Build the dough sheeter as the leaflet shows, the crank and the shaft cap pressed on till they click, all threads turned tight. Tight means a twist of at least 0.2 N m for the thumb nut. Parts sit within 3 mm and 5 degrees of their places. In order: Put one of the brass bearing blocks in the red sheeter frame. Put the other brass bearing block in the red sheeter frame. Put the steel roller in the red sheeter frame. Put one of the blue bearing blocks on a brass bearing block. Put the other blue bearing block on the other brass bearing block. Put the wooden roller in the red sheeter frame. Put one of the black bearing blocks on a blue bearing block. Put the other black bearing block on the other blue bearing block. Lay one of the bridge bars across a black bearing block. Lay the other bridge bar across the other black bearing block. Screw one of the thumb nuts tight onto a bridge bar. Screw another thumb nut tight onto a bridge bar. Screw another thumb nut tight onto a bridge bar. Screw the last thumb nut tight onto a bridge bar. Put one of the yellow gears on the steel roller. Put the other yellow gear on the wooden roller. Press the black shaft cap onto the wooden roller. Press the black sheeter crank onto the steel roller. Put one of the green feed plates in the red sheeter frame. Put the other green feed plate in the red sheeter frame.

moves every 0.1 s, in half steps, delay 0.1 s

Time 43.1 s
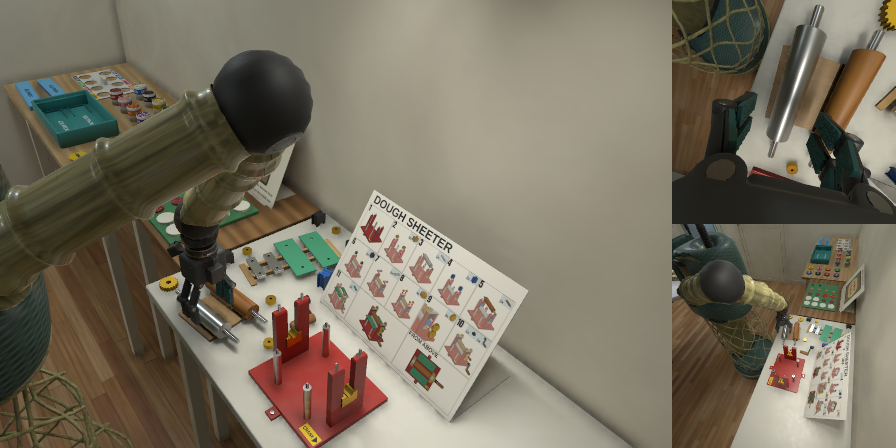C535 R438712467500600500568500573069e481565398

R483532519
R481534517e504528540
R483532515e504530536
R487526511
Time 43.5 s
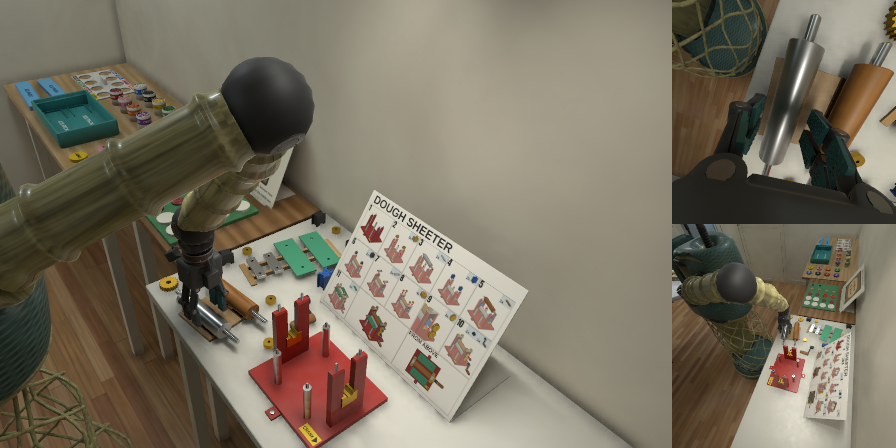C535 R435719471500600500569500573056e481570406

R492516508
R494508504
hold
hold
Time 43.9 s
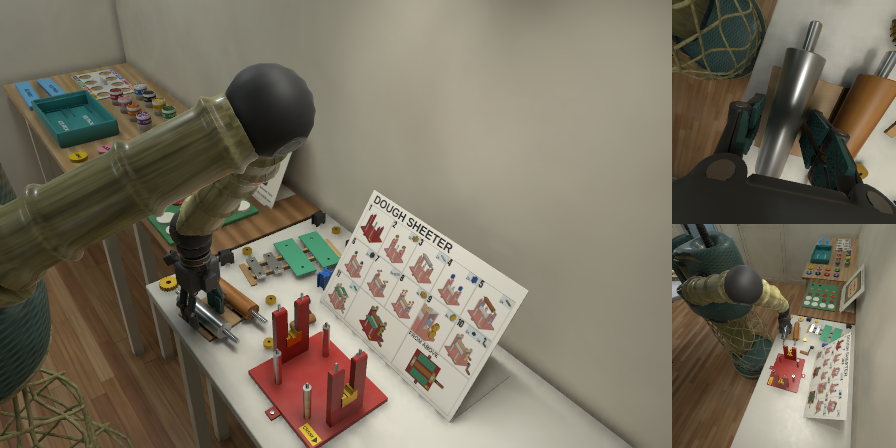C535 R433722472500600500569500573056e481573411

R500498500500500500469
hold
hold
hold
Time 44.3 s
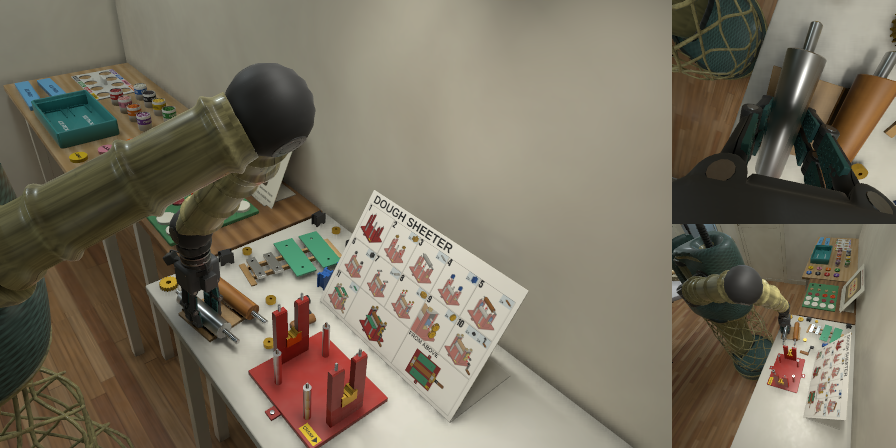C535 R434722472500600500569500573039e481573411

hold
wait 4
R500484500
R500466500
R504434496e490454459
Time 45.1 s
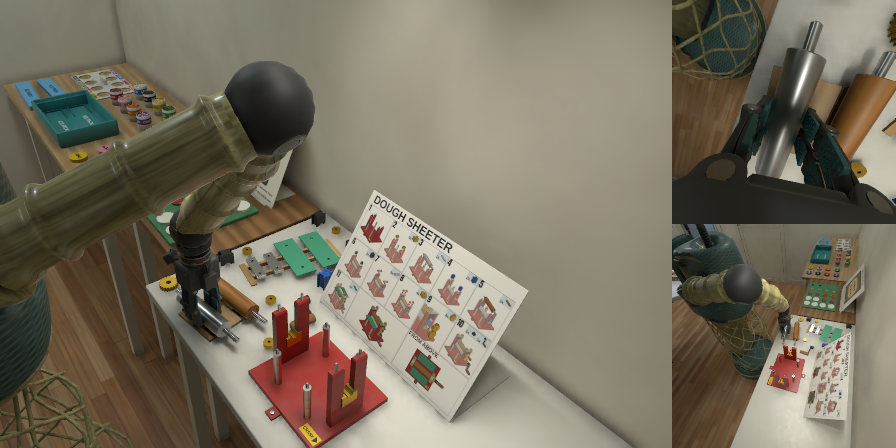C535 R434720472500600500569500573039e481572410

R510406493e487442437
R519394487e486436417
R527398481e485442411
R537404476500502500500e485452403
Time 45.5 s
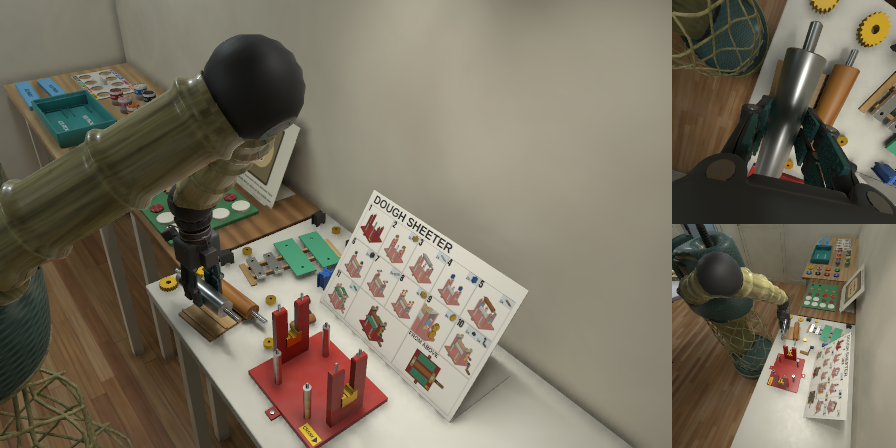C535 R436702470500600500569500573039e479561398

R546408470500504500500e487460395
R554414463500506500500e488468391
R560420459500506500500e486476391
R566428455500506498500e486486393
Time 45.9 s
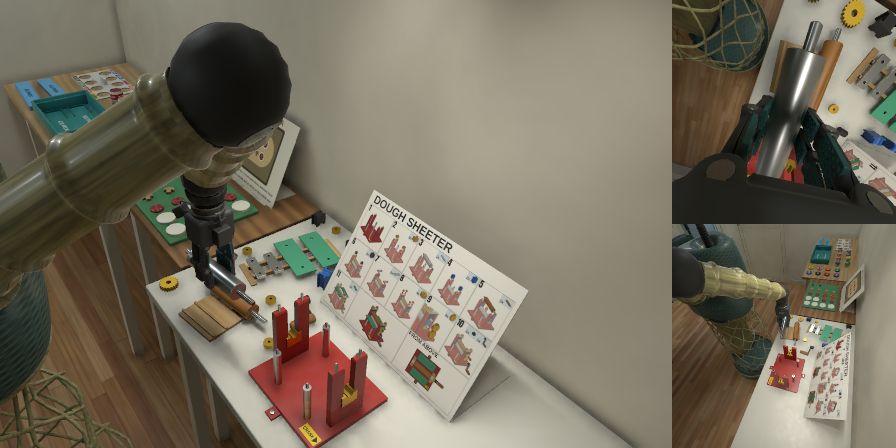C535 R447683463500600500571500570039e476552376

R571434452498508498500e485492395
R577440450498508500500
R579446448500508500500
R579454446500508498500
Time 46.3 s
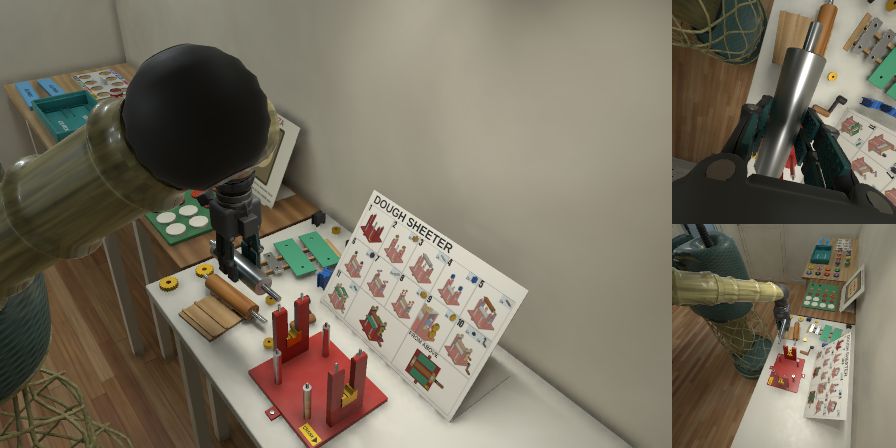C535 R464669451500600500575500566039e472550348

R583458444500506498500e482512415
R583464444498506498500e488520421
R585474444498506498500
R585494444
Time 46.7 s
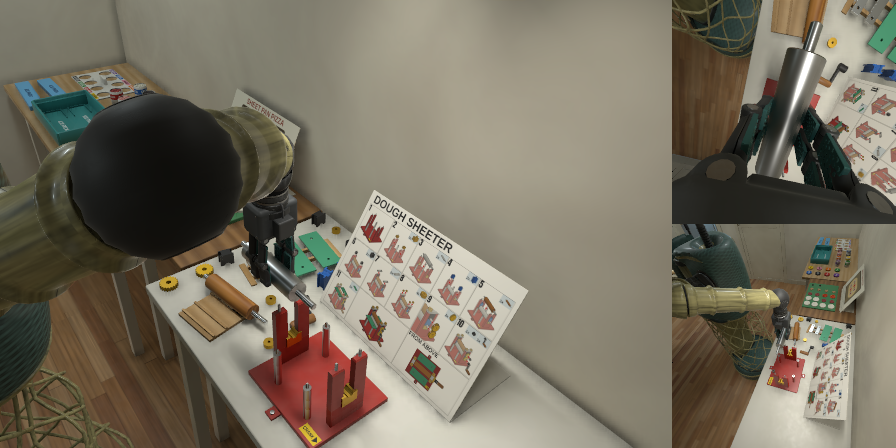C535 R479662440500600500578500563039e470553334

R583514446500502500500
R569542454e512542467
R554566463e519544483
R533578478e522538499
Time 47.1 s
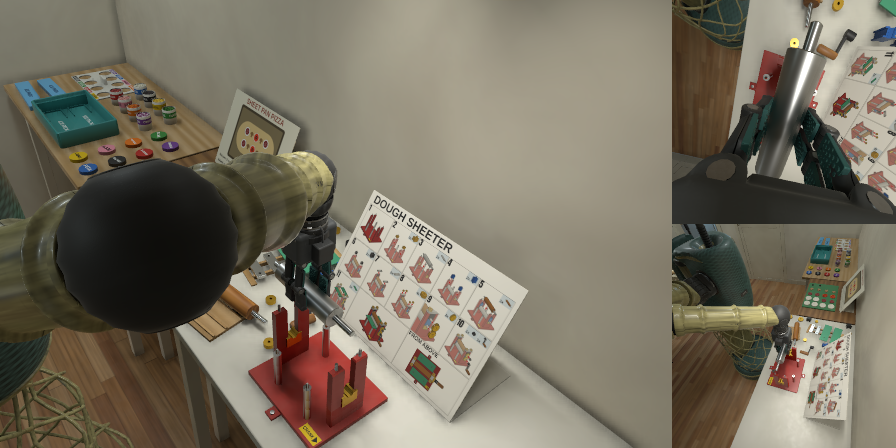C535 R495669429500600500579500562039e470560323

R515572491e522530509
R504552498
R500528500
R498510500
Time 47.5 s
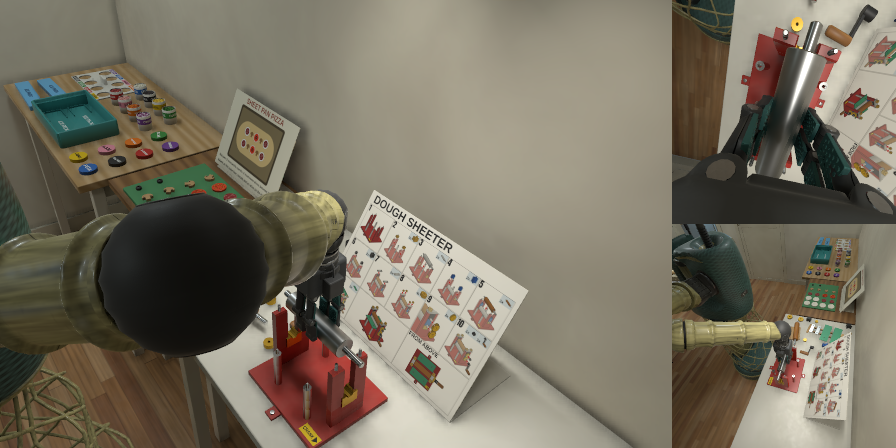C535 R499683427500600500579500562039e475567324

R498502500
hold
R500496502
hold
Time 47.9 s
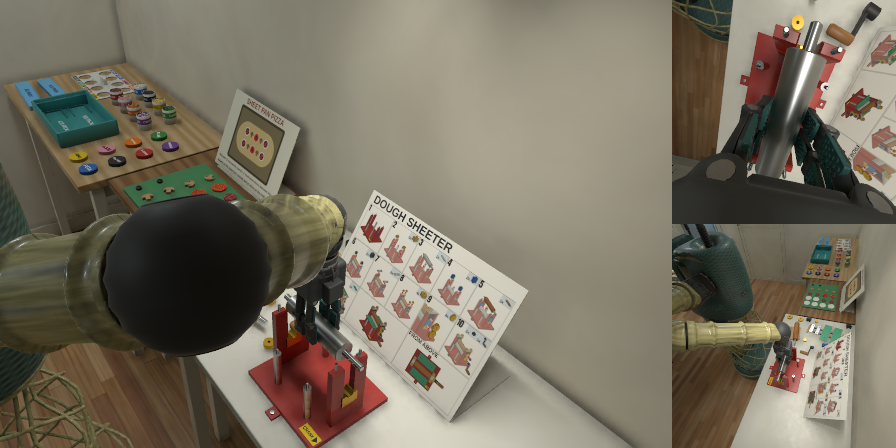C535 R499684427500600500579500562039e476567325

hold
R498514500498502498500
R498536502494502496500
R500556502492502494500e522512541
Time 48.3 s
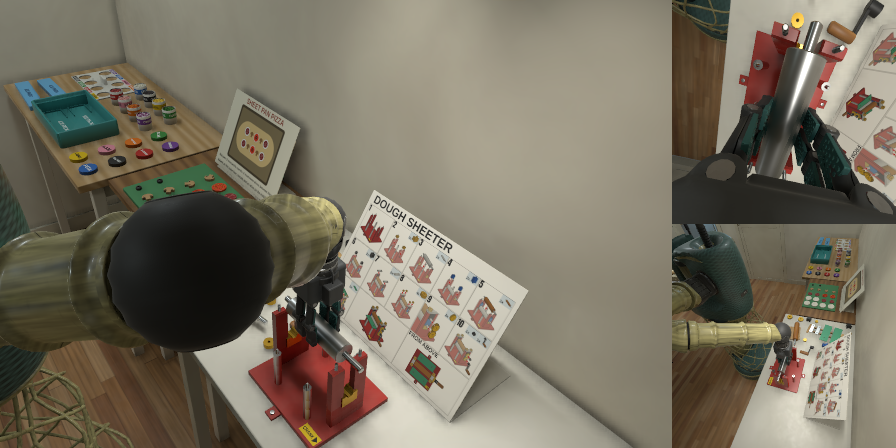C535 R499687427501600499579500561039e476567326

R500564502492500494500e524516543
R498558500496500496500e520520533
R498542500
R498524502
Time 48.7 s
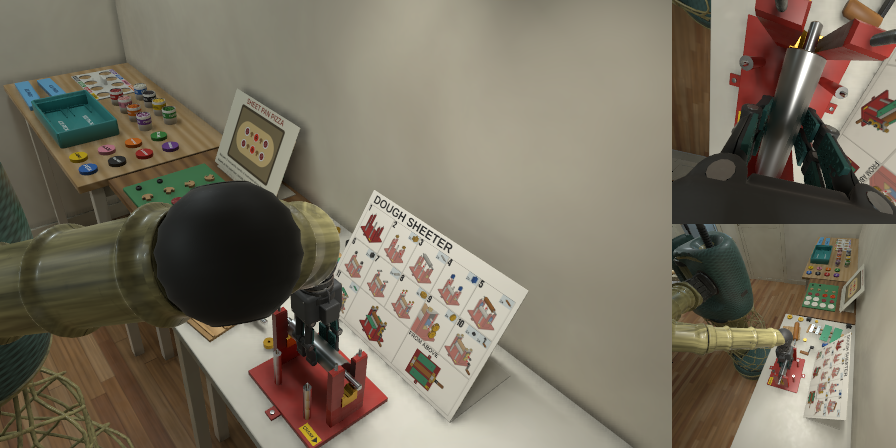C535 R499700427505600495579500561039e481570335

R496516504
R496514504504500502500
R498518500508500506500
R500516498508500506500
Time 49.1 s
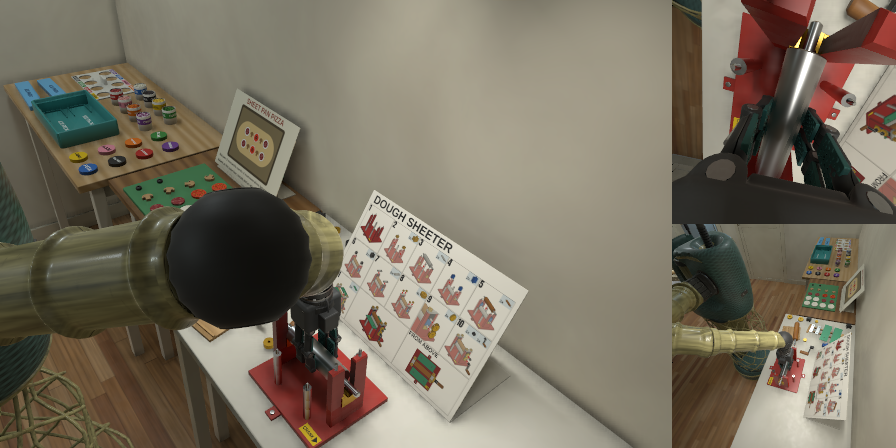C535 R499705428503600496579499561039e483573337

R500512498
R500502500502500500500
R498500500
hold
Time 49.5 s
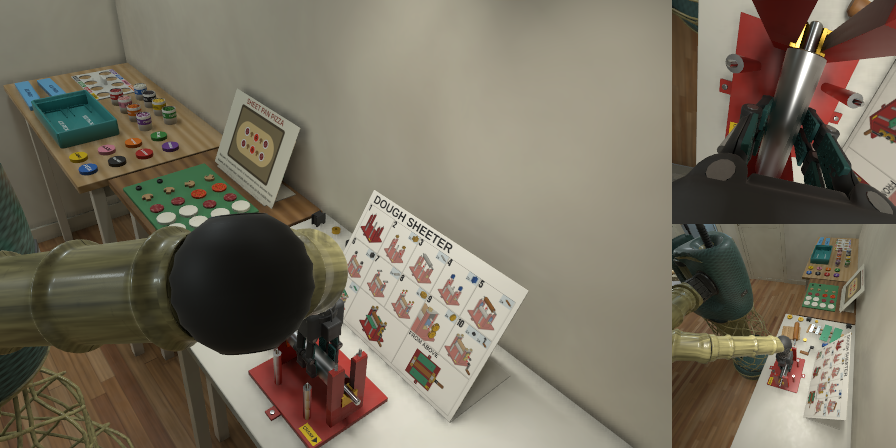C535 R499708427501600500579499561039e483576333

hold
hold
R500496500500500500500
hold
hold
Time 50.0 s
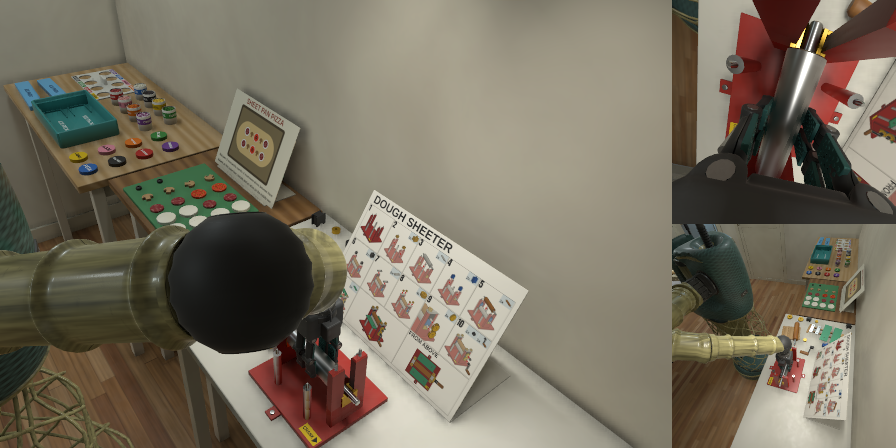C535 R499708427501600500579499561039e483576333

hold
R498500502500500500513
hold
R498500500
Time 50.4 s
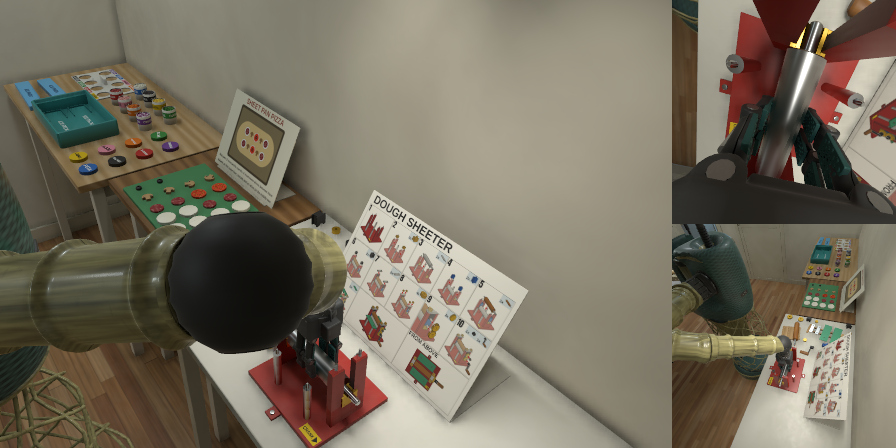C535 R499708427501600500579499561045e483576334

hold
R500500500
R500498500
R500492500
R498480500
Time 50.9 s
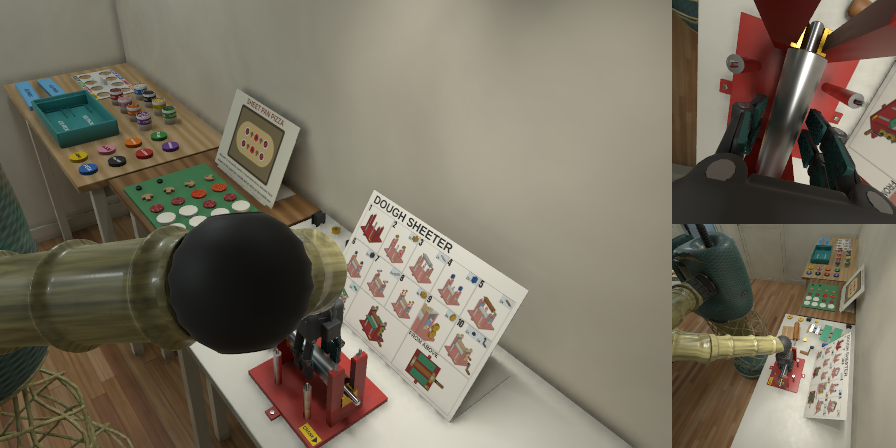C535 R499708427501600500579499561052e483576333

R498460502
R500428506498500500500e479468479
R499406514e475462483
R498400530e478458497
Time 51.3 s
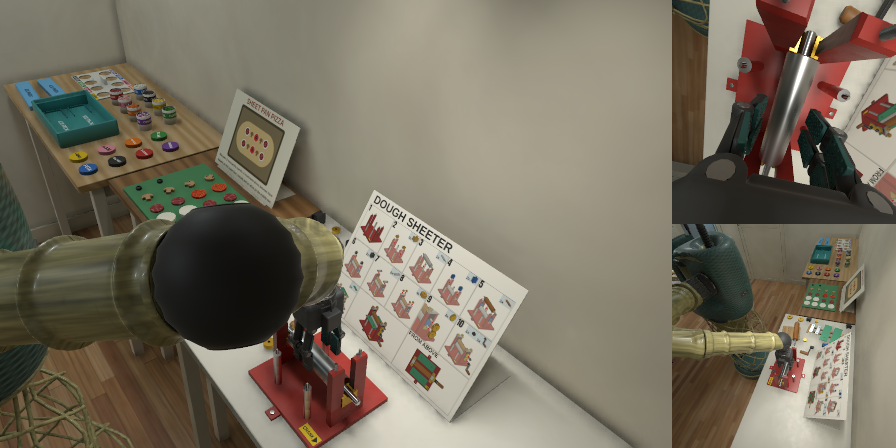C535 R499699428501600500579499561052e480572331

R499408550500502500500e487458523
R502424574500510500500e497460554
R501446590498520500500e504464580
R501464602498536500500e507466602
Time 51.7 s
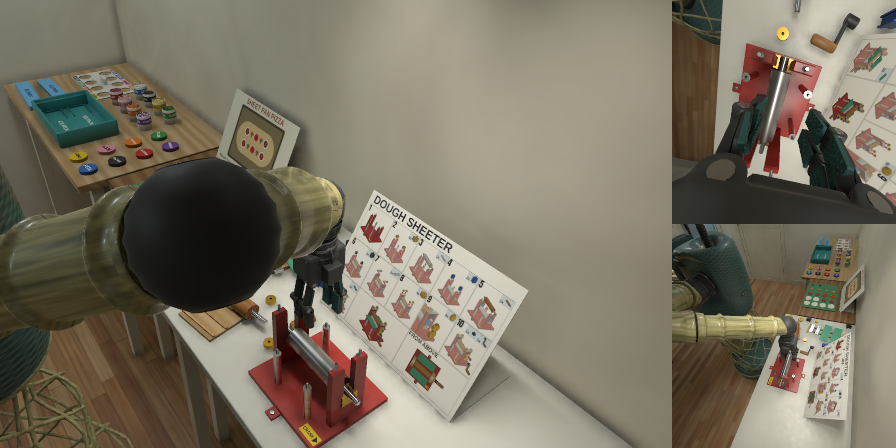C535 R499678440501600500582499557052e478561340

R500480608498550498497e508468617
R500494610498556498500e506474622
R500504608498556498496e501482624
R500512606500558496500e497490624
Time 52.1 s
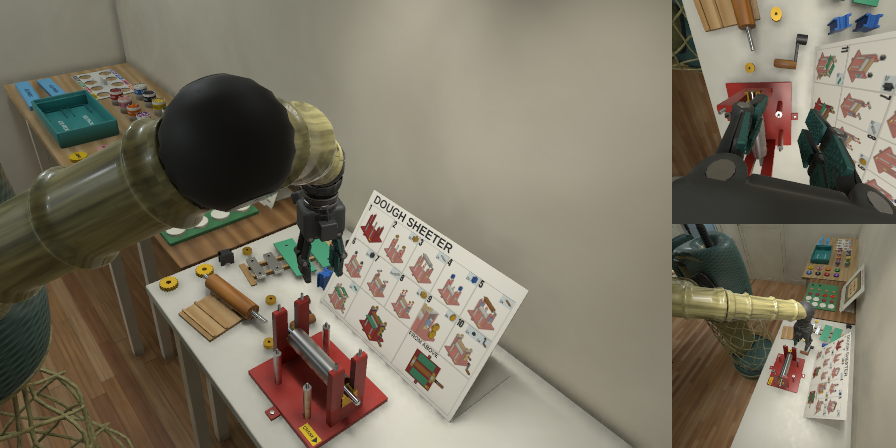C535 R499674460502600498596499529052e479556359

R502516608500558496500e493494624
R502520608500558496500e491502624
R502524606500558496500e487508624
R503526604500558494500e484512619
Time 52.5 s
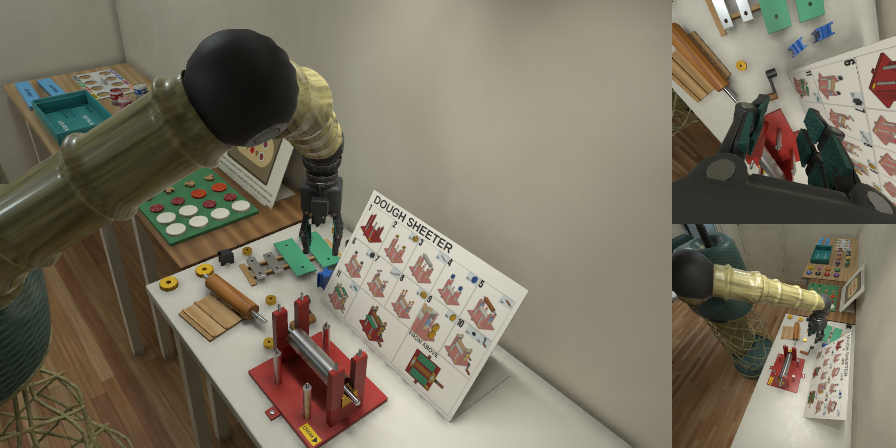C535 R500677483502600496599497486048e477555386

R505528604500556494497e482520617
R507530604500556494500e478526617
R509534603500558494500e476534613
R513538601500556494500e476542609
